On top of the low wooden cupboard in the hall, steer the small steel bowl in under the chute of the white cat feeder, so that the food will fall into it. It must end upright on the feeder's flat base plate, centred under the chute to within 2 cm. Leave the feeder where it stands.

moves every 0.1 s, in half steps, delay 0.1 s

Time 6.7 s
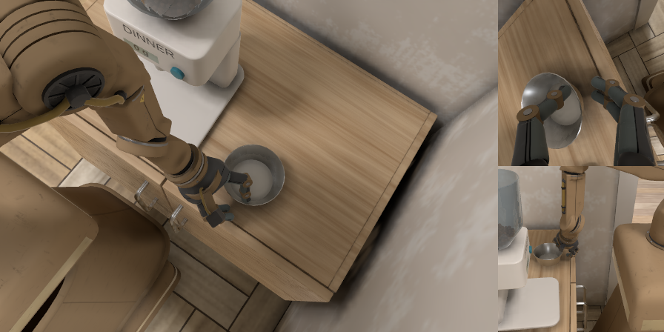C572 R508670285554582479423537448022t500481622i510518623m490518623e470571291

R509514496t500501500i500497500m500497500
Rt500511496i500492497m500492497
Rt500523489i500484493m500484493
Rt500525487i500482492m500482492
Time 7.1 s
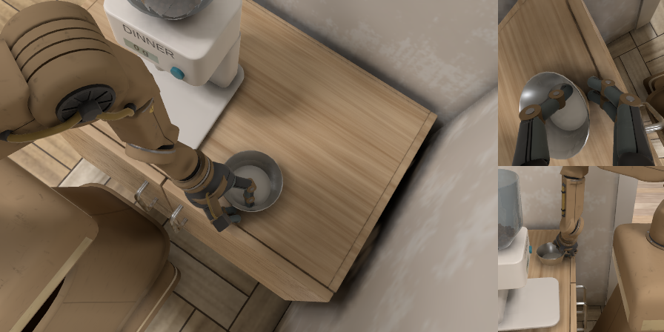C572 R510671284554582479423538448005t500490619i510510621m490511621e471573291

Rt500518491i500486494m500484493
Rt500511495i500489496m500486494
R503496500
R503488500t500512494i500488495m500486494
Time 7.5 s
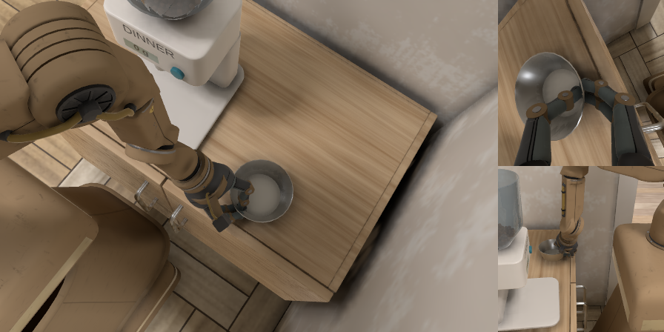C572 R510671284554582479423537448000t500496617i510505619m490507620e471573291

R500480500
R500472500t500514493
R500470500t500515492i500487493m500485493
R500474500t500518489i500484491m500482491
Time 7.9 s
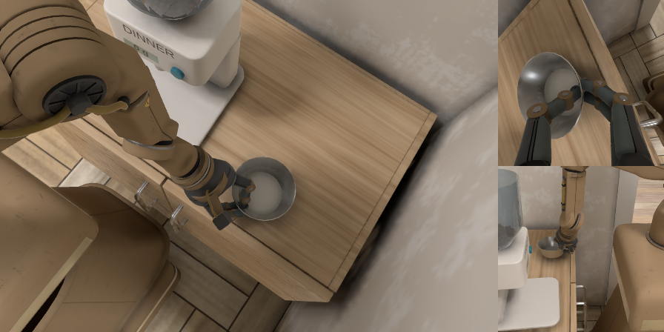C572 R510666285554582479423538448000t500495618i510504620m490507621e470569290

R502482499t500520487i500482489m500480489
Rt500521486i500481489m500479488
Rt500522485i500480488m500478487
R501500502
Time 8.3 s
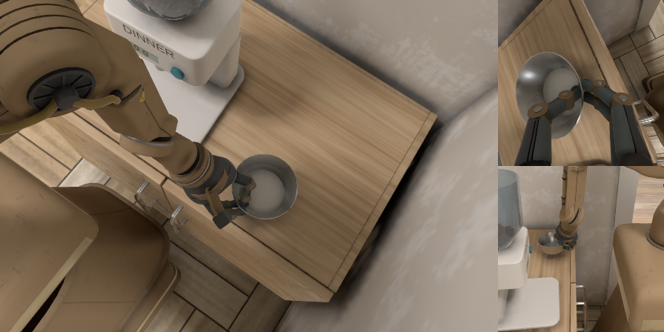C572 R510663284554582479423537448000t500496619i510504620m490506621e469565290

hold
hold
R495500504
R484500509500498500500
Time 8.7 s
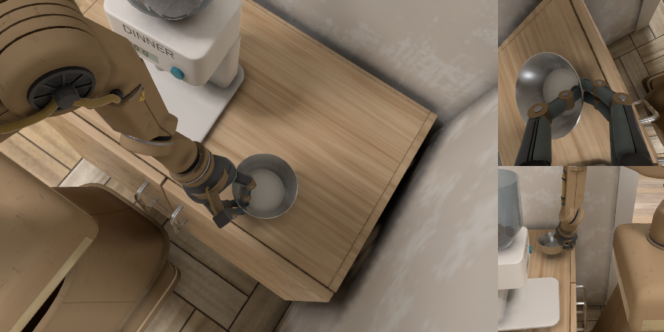C572 R509663285554582479423537448000t500496619i510504620m490506621e469565290

R467498519500492500500
R445498530500486500500i500479487
R429500539500480500500
R420500546500474500500
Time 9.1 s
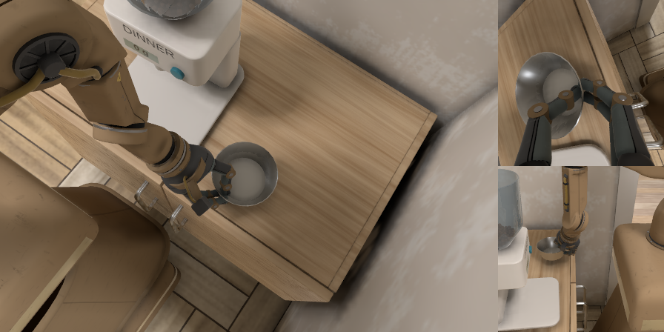C572 R500663290556581483428538442000t500496619i510504620m490506621e465564294

R415500549500470500500
R416500551501466502500
R420500556501466502500
R425500560502470499500
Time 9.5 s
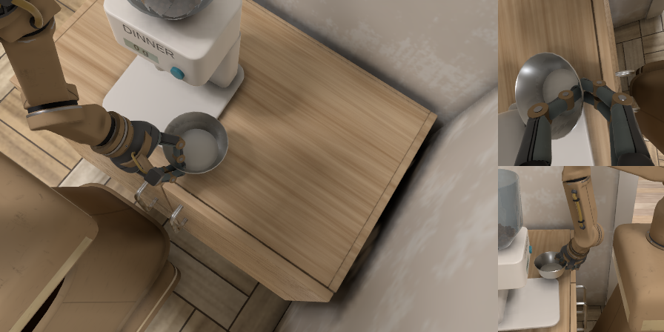C572 R482663301559581496443538427000t500496619i510504620m490506621e453564306

R437502563500474500500
R453504564501480502500
R473506562501486502500t500521486i500479486
R497506557501492502500
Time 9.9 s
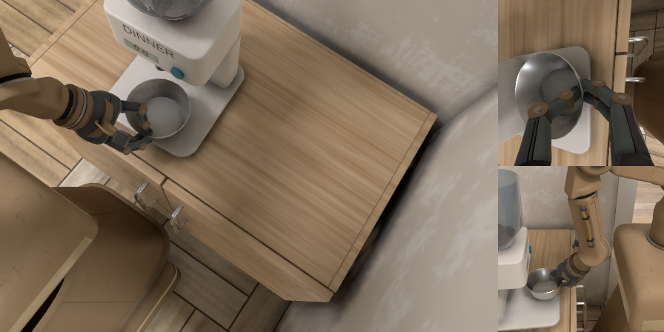C572 R469663315559580506457538418000t500496619i510504620m490506621e438564314

R512506548
R519508536501498502500
R517510527
R511512519
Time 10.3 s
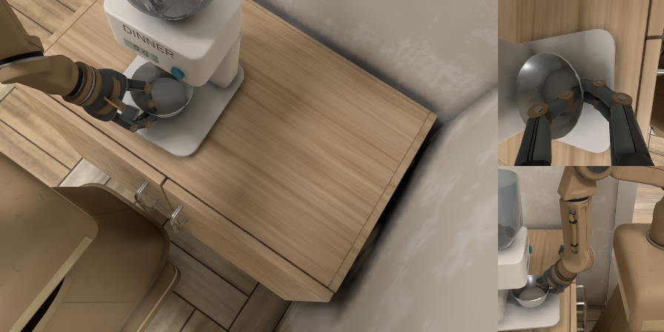C572 R472665325558581508459538417000t500495619i510503620m490506621e437566315

R507512510i500478485m500479488
R504512505
R501508502
hold
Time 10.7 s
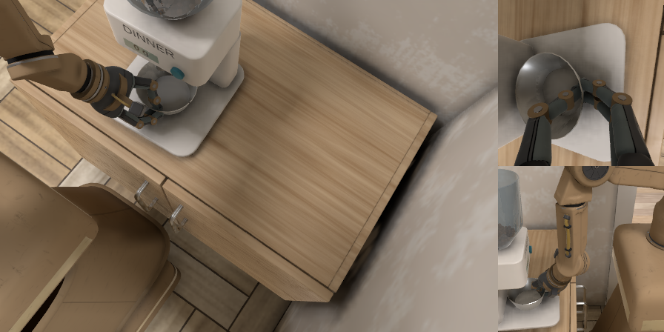C572 R472668327558581508459538417000t500495619i510503620m490506621e438569315

hold
Rt500520487i500479485m500480488
Rt500510495i500489494m500490495
Rt500499500i500500501m500500501
Ri500501500m500501500
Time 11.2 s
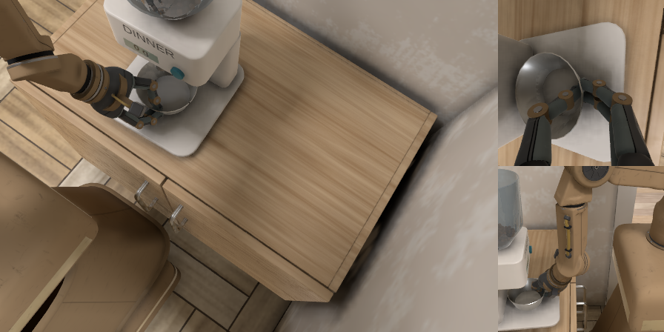C572 R472668327558581508459538417000t500495619i510504620m490506621e438569315

Rt500499500i500502500m500502500
Rt500499499i500502499m500502499
Rt500498500i500503500m500503500
Rt500497500
Rt500498500m500502500
Rt500498501i500503501m500503500
Rt500497502i500504502m500503501
R497496500t500493502i500508502m500506501
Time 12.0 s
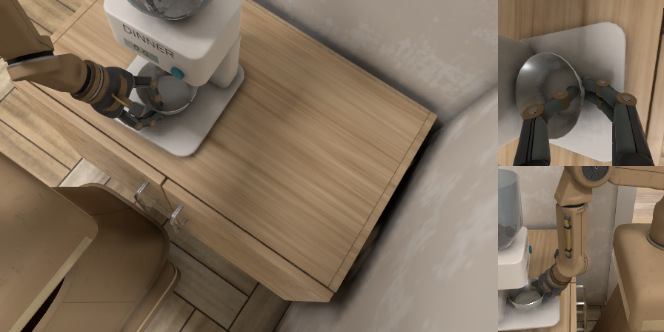C572 R472668326558581508459538417005t500490619i510508621m490511622e438569315

R493490497t500495502i500505501m500503501
R481476494t500492501i500508501m500507501
R469460491t500497501i500503501m500502501
R456454480t500493500i500507500m500507500
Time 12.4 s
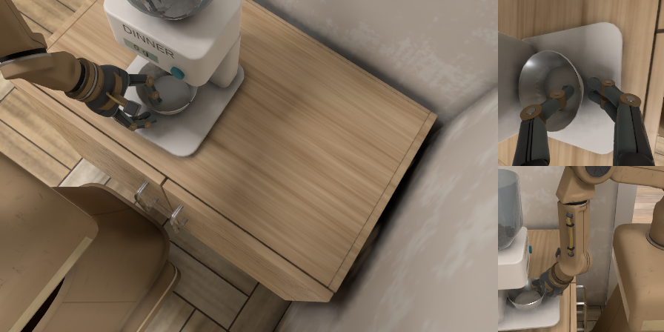C572 R470665326558581508459538417017t500484622i510515623m490515623e436566315

R446454463t500493500i500507500m500507500
R444460457t500494500m500506500
R451468459t500495500i500505500m500505500
R464478467t500496500i500505500m500505500
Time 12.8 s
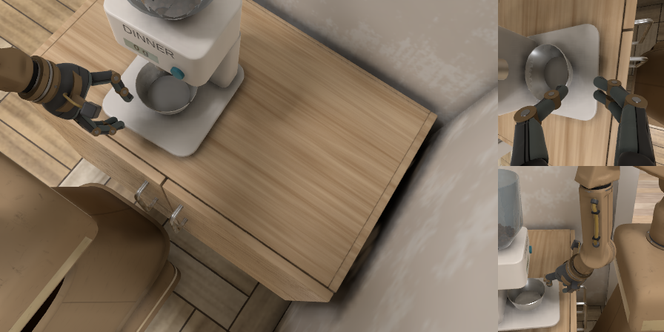C572 R459655319558581509459539417031t500476622i510522623m490522623e426556312

R476486478t500491500i500509500m500509500
R489494488t500487500i500514500m500514500
Rt500483500i500517500m500517500
R502500499
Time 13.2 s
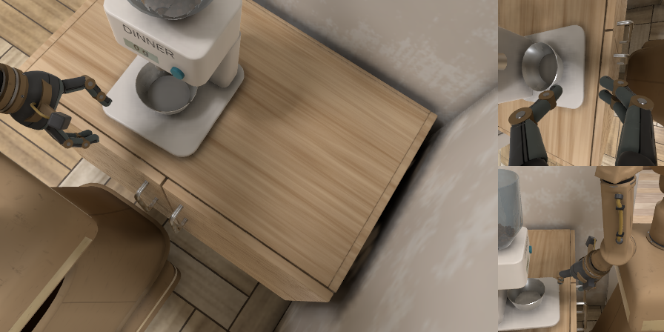C572 R452651314558581509459538417053t500465622i510533623m490533623e420552310

Ri500508500
hold
hold
Rm500501500
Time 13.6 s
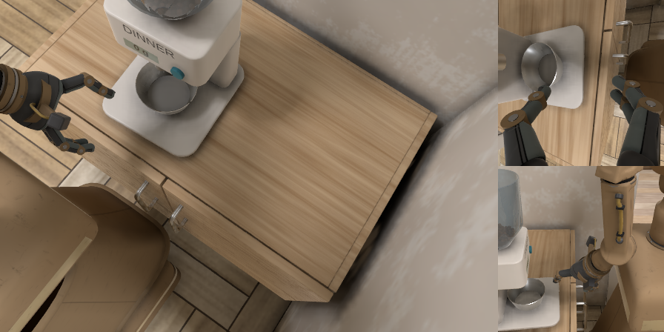C572 R452651314558581508459538417073t500456622i510543623m490543623e420552310

hold
hold
hold
hold
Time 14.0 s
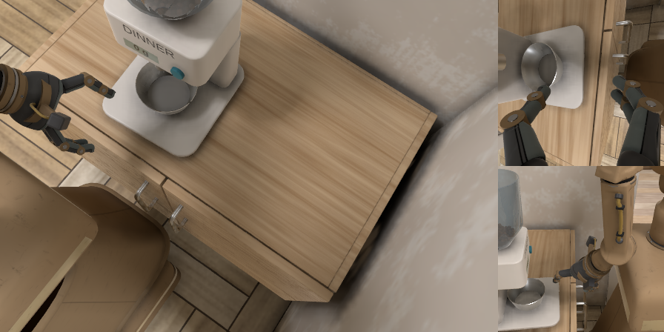C572 R452651314558581508459538417074t500455622i510544623m490544623e420552310

hold
hold
hold
hold
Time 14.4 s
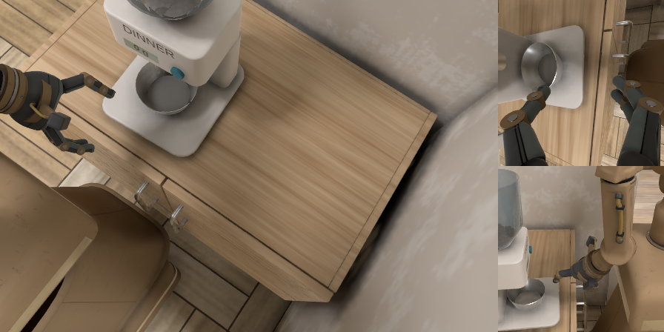C572 R452651314558581508459538417074t500455622i510544623m490544623e420552310

done
